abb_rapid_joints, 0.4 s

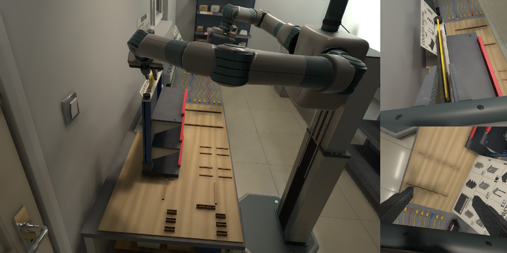R joints 107 80 -93 132 -86 88 -53, 458 -398 432, 20 5 -98, 95 25 21, 128. L joints 99 28 -100 68 -42 61 -61, 748 39 461, 1 -71 -71, -100 -1 0, 24. Torso joints 829. Base. Camera 550 1064 861, 1 -85 -53, -100 -6 7
T_ROB_R: MoveAbsJ [107.1,79.7,-93.3,131.8,-86.2,88.5,-52.6], vmax, fine, tool0;
T_ROB_R: g_MoveTo 128.0;
T_ROB_L: MoveAbsJ [98.7,27.8,-100.2,68.1,-42.1,60.7,-61.3], vmax, fine, tool0;
T_ROB_L: g_MoveTo 24.0;
Set_torso [828.8];
Set_base [0.0,0.0,0.0];

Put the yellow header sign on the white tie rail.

T_ROB_R: MoveAbsJ [107.1,79.8,-93.3,131.9,-86.2,88.5,-52.6], vmax, fine, tool0;
T_ROB_L: MoveAbsJ [101.7,28.1,-99.5,68.7,-41.7,62.9,-58.9], vmax, fine, tool0;
Set_base [0.1,0.0,0.0];
